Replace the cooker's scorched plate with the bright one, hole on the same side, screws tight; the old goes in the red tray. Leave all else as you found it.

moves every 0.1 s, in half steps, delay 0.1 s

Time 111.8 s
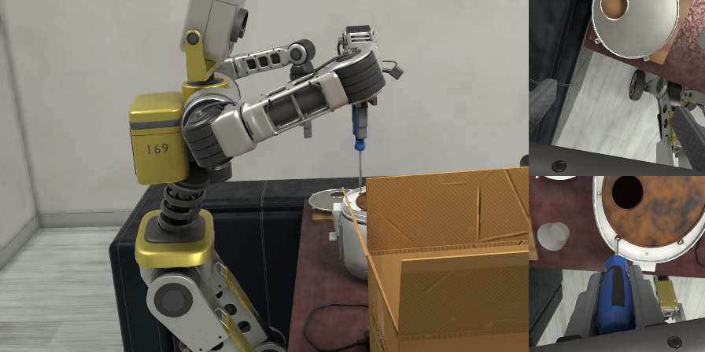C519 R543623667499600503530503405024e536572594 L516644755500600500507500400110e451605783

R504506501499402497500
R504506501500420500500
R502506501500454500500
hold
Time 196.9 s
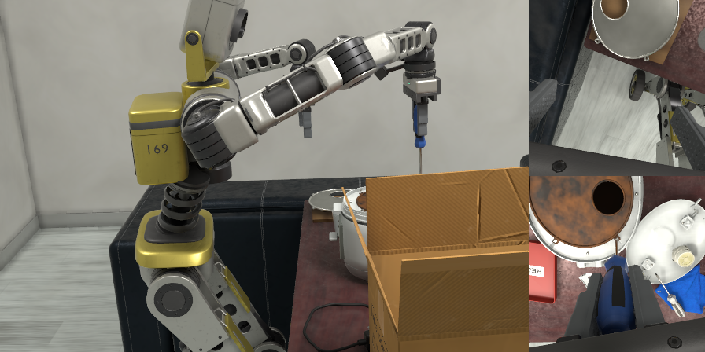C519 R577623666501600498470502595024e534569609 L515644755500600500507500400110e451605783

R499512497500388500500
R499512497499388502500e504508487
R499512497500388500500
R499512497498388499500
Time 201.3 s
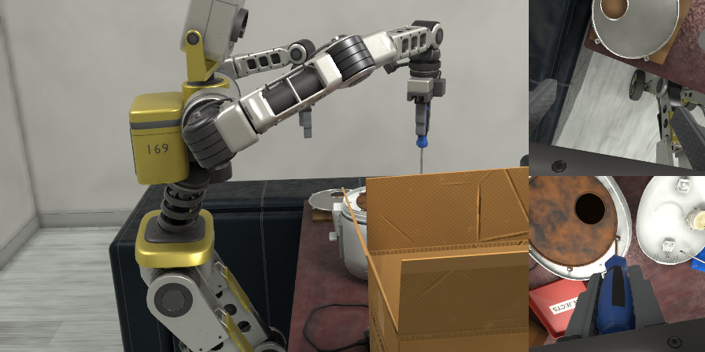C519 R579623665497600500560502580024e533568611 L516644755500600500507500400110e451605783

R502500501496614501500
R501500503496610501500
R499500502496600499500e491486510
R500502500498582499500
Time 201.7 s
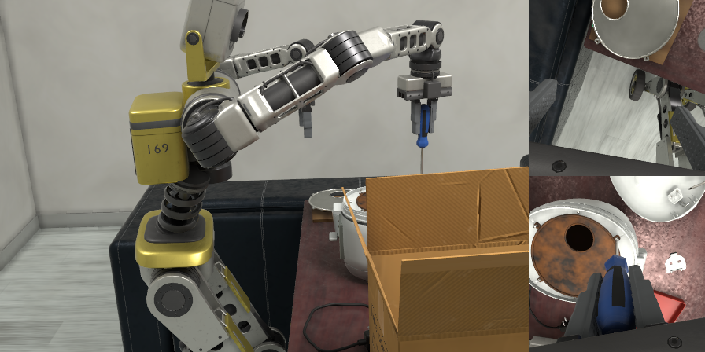C519 R579623665497600499599503512024e531566613 L516644755500600500507500400110e451605783

R501502498500548500500
R500504500
R500508500500502500500
R500512500
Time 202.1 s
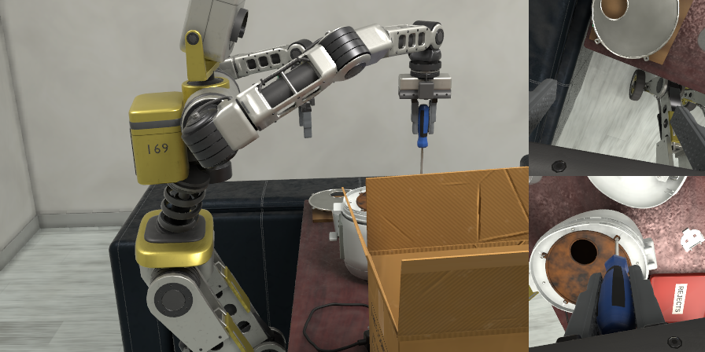C519 R579623665497600500599503490024e531565613 L516644755500600500507500400110e451605783

hold
hold
R500512500500480500500
R500512500500462500500
R492512498502470492500
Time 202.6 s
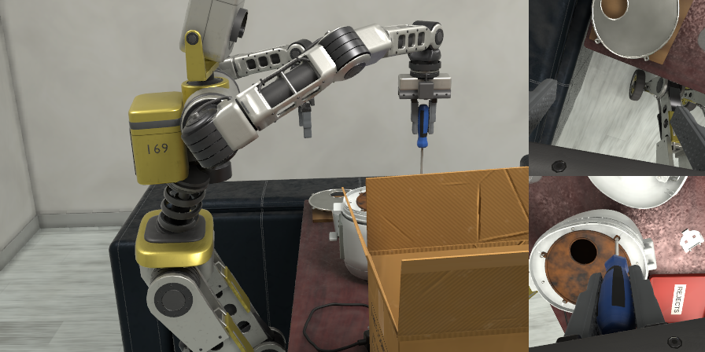C519 R579623665497600500600503499024e531565613 L515644755500600500507500400110e451605783

R485512495504484487500
R489512496503476490500
R497512501498456499500
R509512505495440509500
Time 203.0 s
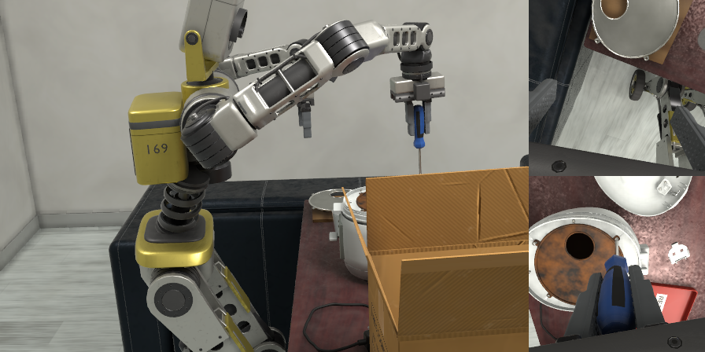C519 R576623665504600502599496514024e530561607 L515644755500600500507500400110e451605783

R513512506494426513500
R509512505496410507500
R499512502499396502500
R496512501500388500500
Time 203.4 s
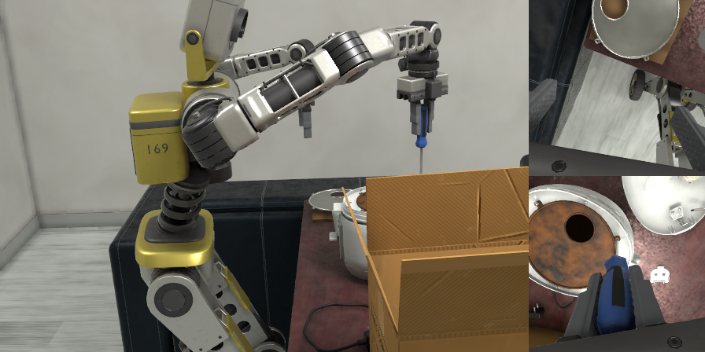C519 R578623666498600498579503561024e532567612 L516644755500600500507500400110e451605783

R498512499500386500500e505506491
R498512499500386500500
R498512499500388500500
R498512499500388500500
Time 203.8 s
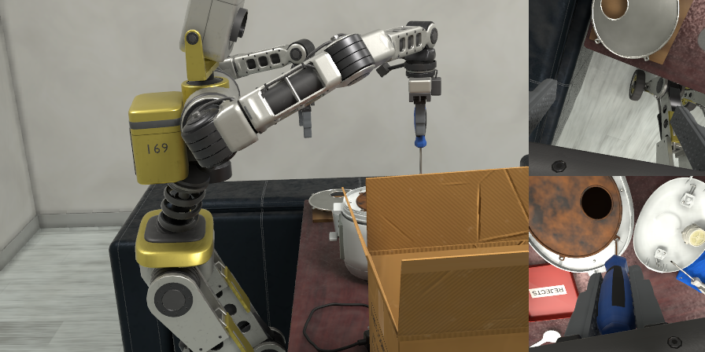C519 R577623666500600498511502599024e533568610 L515644755500600500507500400110e451605783

R498512499500388500500
R499512497500386500500
R499512497499386502500
R499512497499388502500
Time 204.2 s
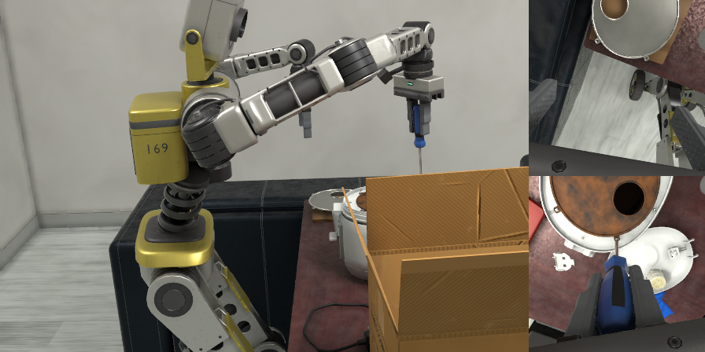C519 R577623665502600499436502576024e534570607 L515644755500600500507500400110e451605783

R499512497500388500500
R499512496500388500500
R501512496499386502500e505512491
R503512497497386501500
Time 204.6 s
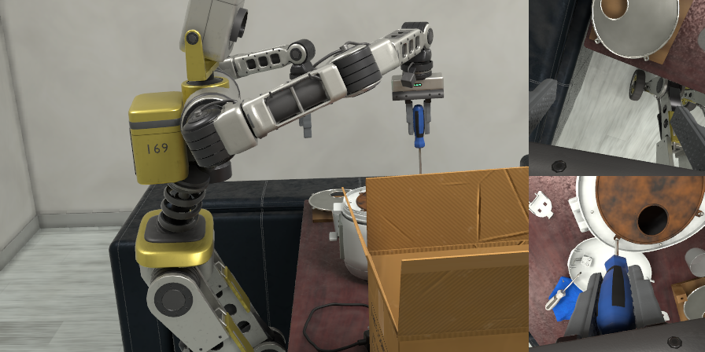C519 R577623665503600501400503507024e536572604 L515644755500600500507500400110e451605783

R503512499498388499500
R503512497500388500500
R503512497500388500500
R503512499498388499500
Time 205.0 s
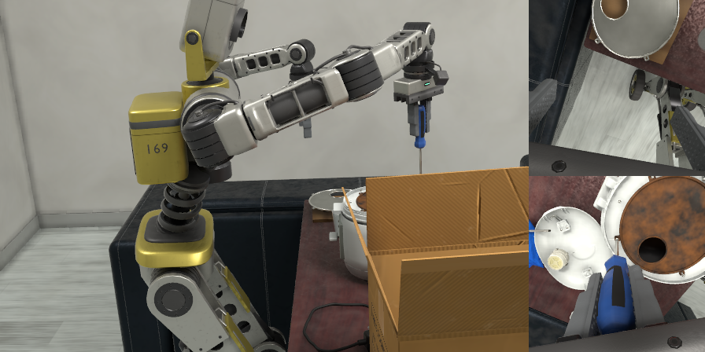C519 R577623664502600502427503432024e536574603 L515644755500600500507500400110e451605783

R504512499498386499500
R504512499497386501500
R504512499499390502500
R504512501500402500500
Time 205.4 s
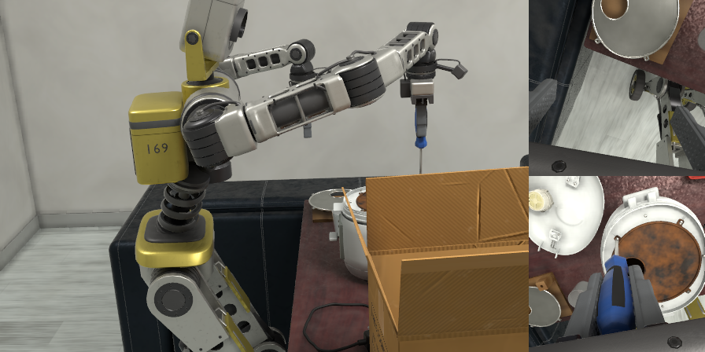C519 R578623664500600503499503400024e537577603 L515644755500600500507500400110e451605783

R502512501498418499500
R502512501498450499500
hold
hold
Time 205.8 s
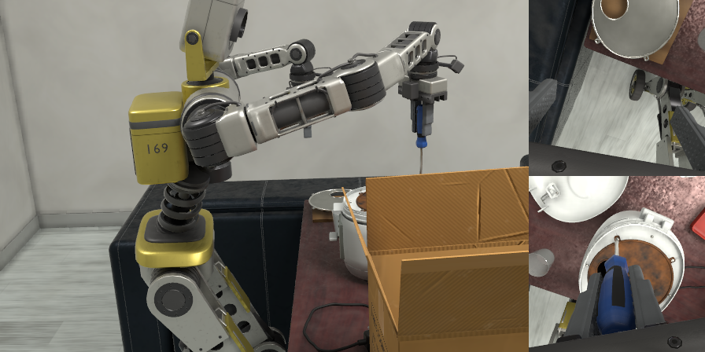C519 R578623664499600503552503414024e538579604 L515644755500600500507500400110e451605783

hold
R500506500500508500500
R500500500499524502500
R502498501499550502500
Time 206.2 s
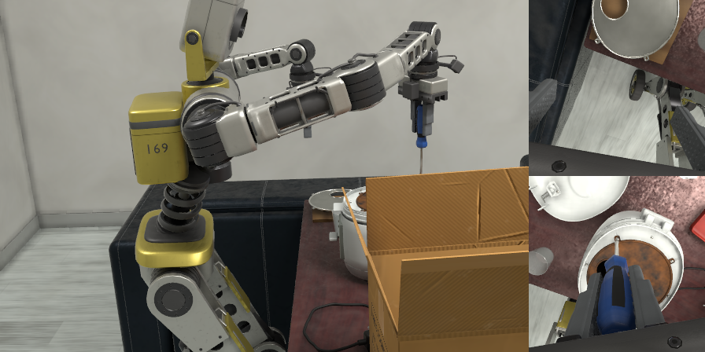C519 R578623664499600503548503412024e538579605 L516644755500600500507500400110e451605783

R500498500499576502500e497486503
R501498498497596501500
R501500498499606504500
R500500500499612504500
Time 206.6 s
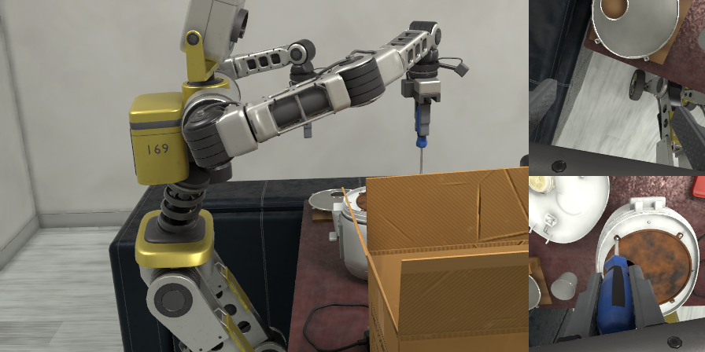C519 R578623664499600502500502400024e537577605 L516644755500600500507500400110e451605783

R500500500497614503500
R499500502497614501500
R499500502497612501500
R500500500497612501500
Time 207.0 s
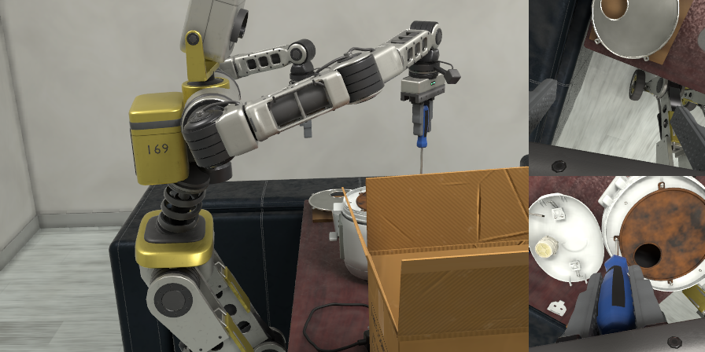C519 R578623664498600502426500433024e536575606 L516644755500600500507500400110e451605783

R502500501497614503500
R501500503497614503500
R501500503497614501500e494484506
R499498502497614501500
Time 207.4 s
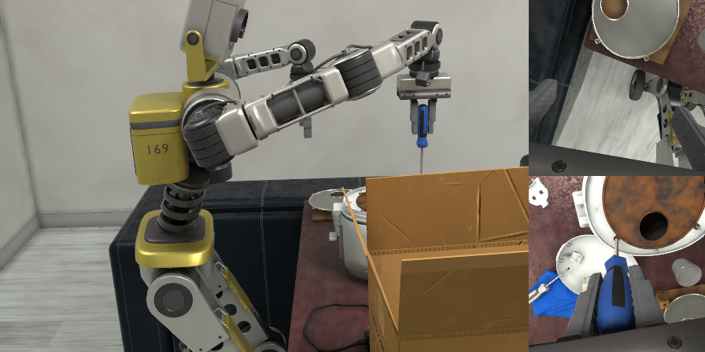C519 R578623665497600501402497521024e535573607 L516644755500600500507500400110e451605783

R500498500496614501500
R499500502496614501500
R499500502496612501500
R500500500497612501500
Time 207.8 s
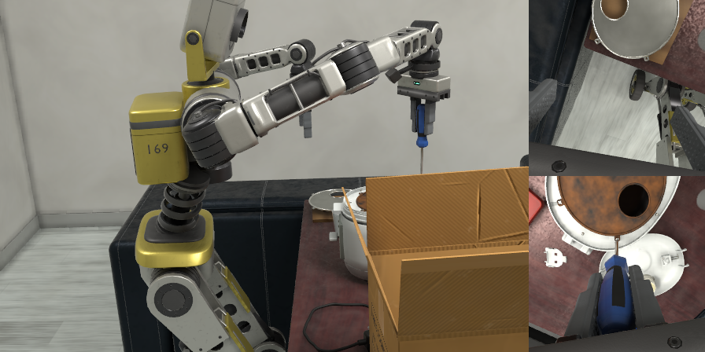C519 R578623665498600500442498582024e535571608 L516644755500600500507500400110e451605783

R502500501496614501500
R502500501496614501500
R501500503496614501500e492486512
R499500502496614499500
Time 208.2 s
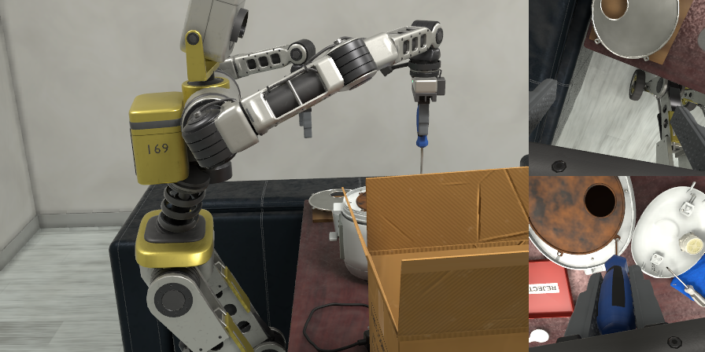C519 R579623665497600500522501597024e534569610 L516644755500600500507500400110e451605783

R500498500496614499500
R500500500496612501500
R502500501496610501500
R501502503496600499500
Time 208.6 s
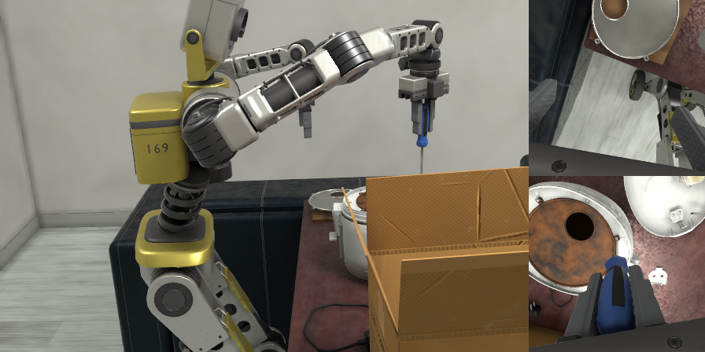C519 R579622665497600499588503548024e532567612 L516644755500600500507500400110e451605783

R500502500498582499500
R501502498500548500500
R500506500500518500500
R500508500
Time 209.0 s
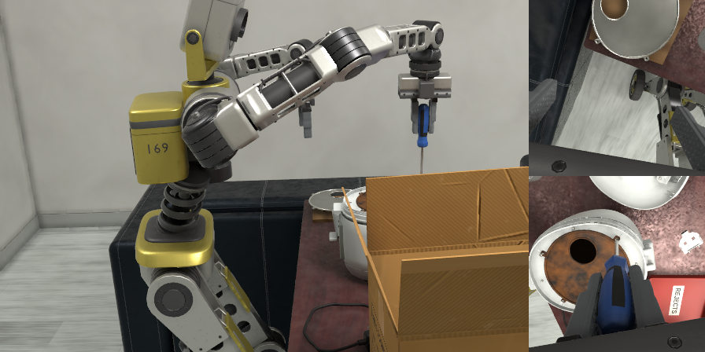C519 R579623665497600500600503492024e531565613 L516644755500600500507500400110e451605783

R500512500
hold
R500514500
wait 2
R500506500
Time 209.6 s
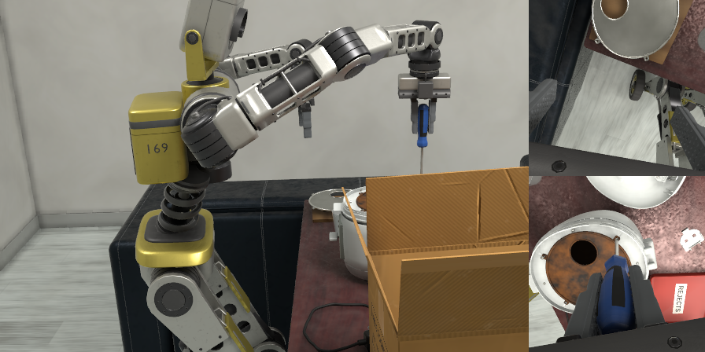C519 R579623665497600500599503490024e531565613 L515644755500600500507500400110e451605783

R501498498
R501500498
R500504500
R500508500
